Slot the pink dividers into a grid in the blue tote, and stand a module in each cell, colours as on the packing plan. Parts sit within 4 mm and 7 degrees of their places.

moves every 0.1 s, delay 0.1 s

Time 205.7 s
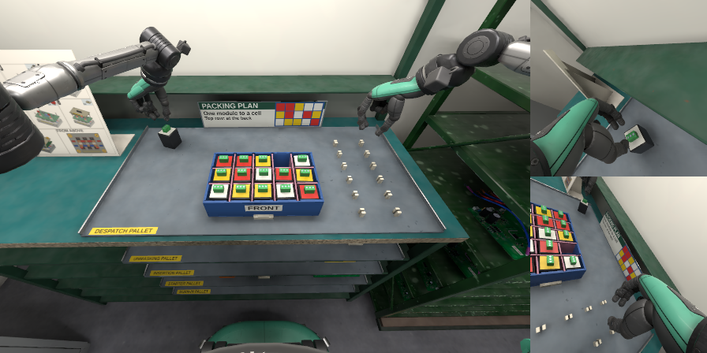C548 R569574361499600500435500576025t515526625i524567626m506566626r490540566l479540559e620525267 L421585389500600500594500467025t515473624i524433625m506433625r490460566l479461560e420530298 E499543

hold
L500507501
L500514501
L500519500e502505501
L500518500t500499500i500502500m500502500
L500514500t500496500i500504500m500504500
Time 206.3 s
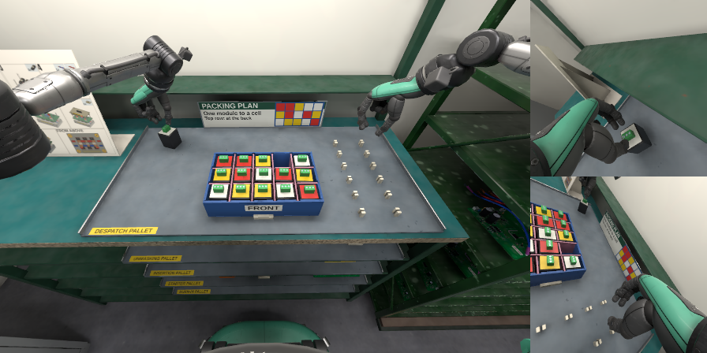C548 R569574361499600500435500576025t515526625i524567626m506566626r490540566l479540559e620525266 L421590389500600500594500467025t515473624i524433625m506433625r490460566l479461560e421532298 E499543

L500511500m500504500
L500506500i500504500m500504500
Lt500497500i500504500m500504500
Li500504500m500504500
Lt500497500i500504500m500504500
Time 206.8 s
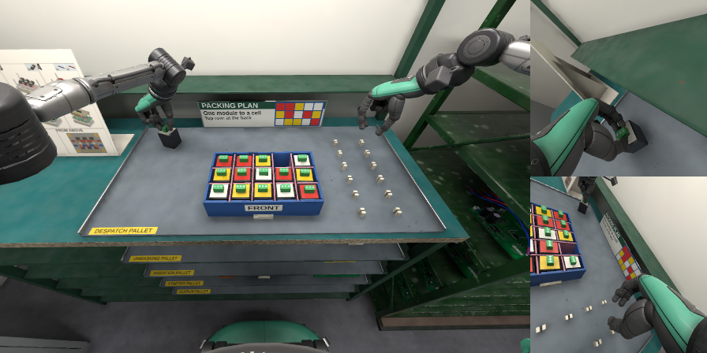C549 R569573361499600500435500576025t515526625i524567626m506566626r490540566l479540559e620525266 L421595389500600500594500467016t515469624i524438625m506438625r490460566l479461560e422534299 E499543

Lt500497500i500505500m500505500
Lt500501500i500501500m500501500
L500497499t501492497i499503498m500503498r500500498l500500499
L500493499t502483494i498507497m499506496r500500497l501500497
L500488500t502477492i498509496m499509495
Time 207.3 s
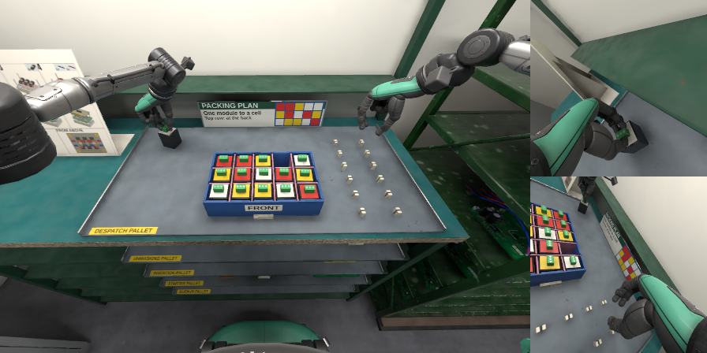C549 R569573361499600500435500576025t515526625i524567626m506566626r490540566l479540559e620525266 L421594389500600500594500467012t515468624i524441625m506441625r490460566l478461560e421534299 E499543

R500499499 L500485500t502480493i498510497r500500497
L500489500i499511496m500510496r500500497l501500497
hold
Lt501481493r500500497
L500499499r499500497l500500498
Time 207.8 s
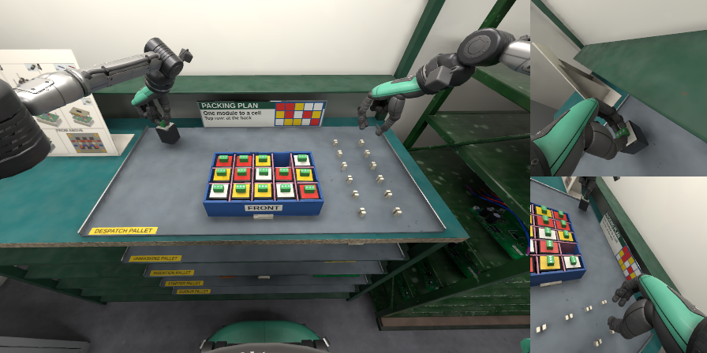C548 R569573360499600500435500576025t515526625i524567626m506566626r490540566l479540559e620525266 L421590389500600500594500467009t516465624i524442625m507442625r491460561l480461555e421532299 E499543

hold
Lr500499497l500499498
L500497500
L500487500
L501475500r499499499l500499499
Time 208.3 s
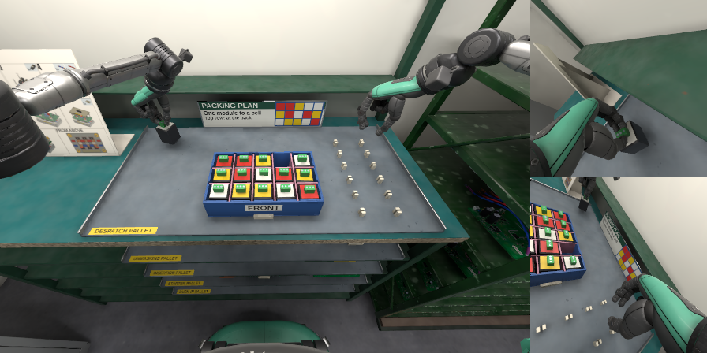C549 R569573360499600500435500576025t515526625i524567626m506566626r490540566l479540559e620525266 L421590389500600500594500467009t515465624i524442625m507442625r490459558l479460552e421532298 E499543

L502461499500501500500
L505452497500502500500
L518455491500507500500t502480493r500499499l500499499e491477493
L534466486500513500500e488479492
L545481482500517501500
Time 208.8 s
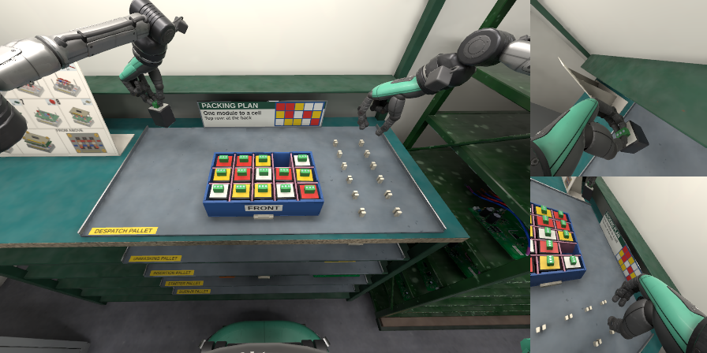C549 R569573360499600500435500576025t515526625i524567626m506566626r490540566l479540559e620525266 L424571388500600500593500462009t515466624i524442625m507442625r490458557l478459551e419523297 E499543

L550493480500519501500
L553499479500520500500
L553500479500520500500e497497498
L553500479500520500500e502494500
L553499479499520500500
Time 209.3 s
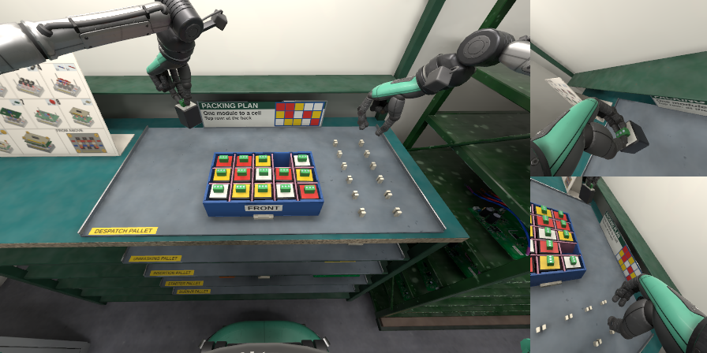C549 R569574360499600500435500576025t515526625i524567626m506566626r490540566l479540559e620525266 L450567378499600501575502434009t515465624i524442625m507442625r490458556l478458551e414520294 E499543

L553499479499520500500
L553500479500521500500
L553500479500520500500
L553499479500520499500e514496505
L553499479500520499500
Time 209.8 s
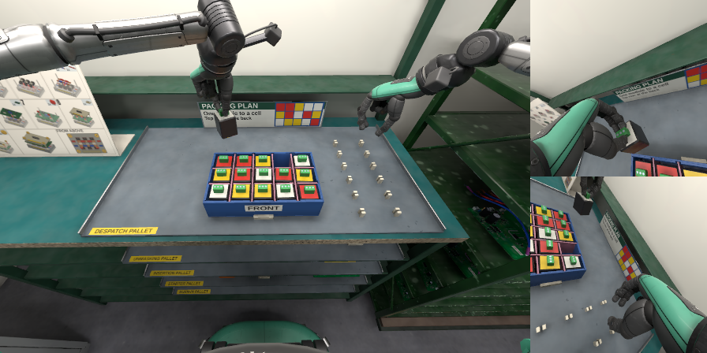C548 R569574361499600500435500576025t515526625i524567626m506566626r490540566l479540559e620525266 L478567367498600501546502411009t515465624i524442625m507442625r490458556l478458551e418519296 E499543

L552499479500520500500
L552500479500520500500
L550501481500519500500e521500506
L540510484500516500500e517503505
L529519488500511500500e512507504
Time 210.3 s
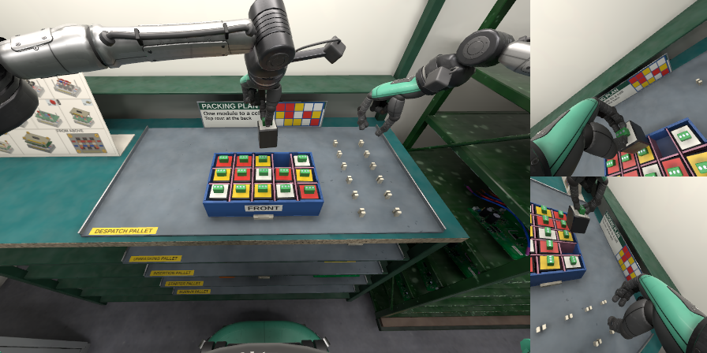C548 R569574361499600500435500576025t515526625i524567626m506566626r490540566l479540559e620525266 L505567356499600502511502401009t515465624i524442625m507441625r490458556l478458551e428518299 E499543

L515523494500506499500e506509503
L505519498
L500512500t503480492m498511494r500499500
L500503500500500500500
hold
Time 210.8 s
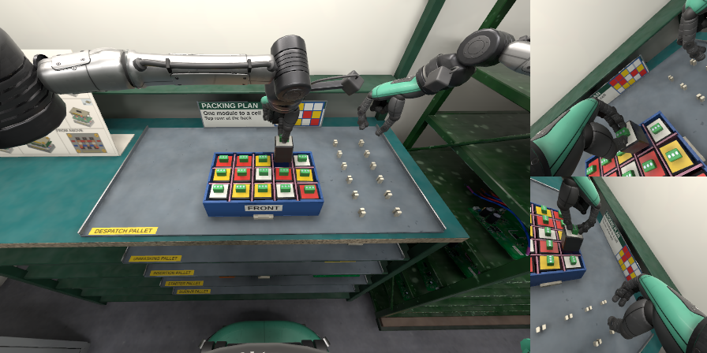C549 R569574360499600500435500576025t515526625i524567626m506566626r490540566l479540559e620525266 L513576353500600502501502400009t515465624i524442625m507442625r490458556l478458551e432521301 E499543

hold
hold
L499499500
Lm500510495
hold
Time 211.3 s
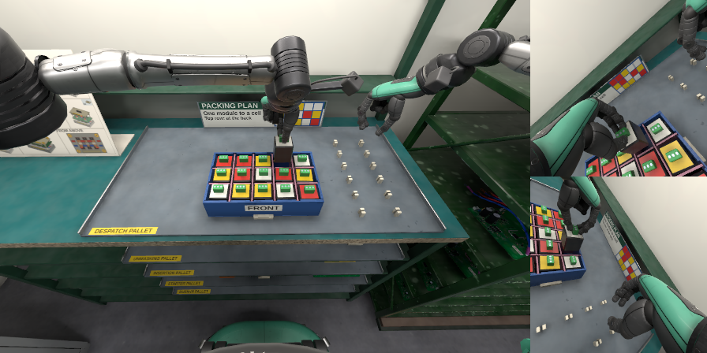C549 R569574360499600500435500576025t515526625i524567626m506566626r490540566l479540559e620525266 L513576353499600502501502400009t516465624i524442625m505442625r490457556l478458551e432522301 E499543

L500500499
L500503500499501500500
L500507501499502500500
L500510501
L500513500
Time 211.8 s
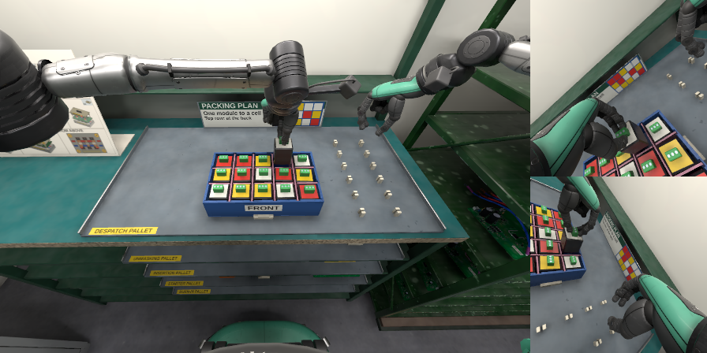C548 R569574360499600500435500576025t515526625i524567626m506566626r490540566l479540559e620525266 L513579353499600501499501400009t516465624i524442625m506442625r490457556l478458551e432522301 E499543

L500518499
L500523498
L500523498
L499521499500500499500
L499516500e500505500
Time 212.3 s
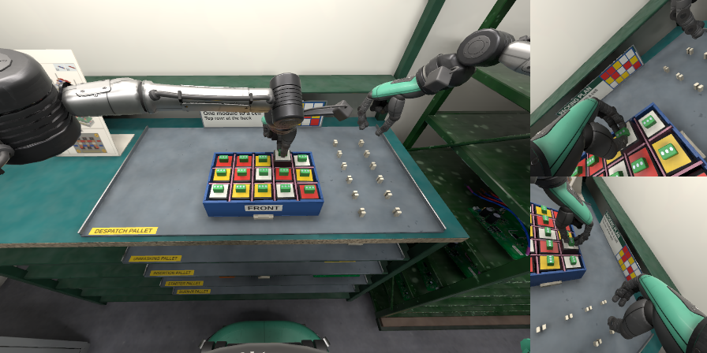C549 R569574360499600500435500576025t515526625i524567626m506566626r490540566l479540559e620525266 L513589353499600501499501400009t516465624i524442625m506442625r490457556l478458551e432528301 E499543

L500511500
L500504499
L500502499
hold
hold
Lt501485495i498508497m500507497
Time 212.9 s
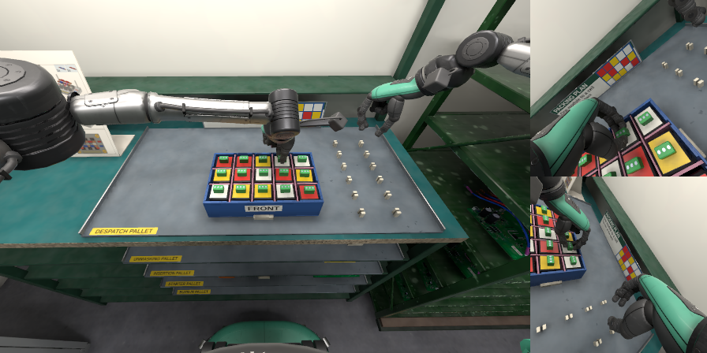C548 R569574361499600500435500576025t515526625i524567626m506566626r490540566l479540559e620525267 L513594353500600501499501400009t516465624i524442625m506442625r490457556l478458551e432530302 E499543

L500498499t500495498i499503499m500502499
Lt500501500i500499500m500499500
L500497500t500501500i500499500
L500492500t500501500i500498500m500498500
L500484500t500502500i500498500m500498500
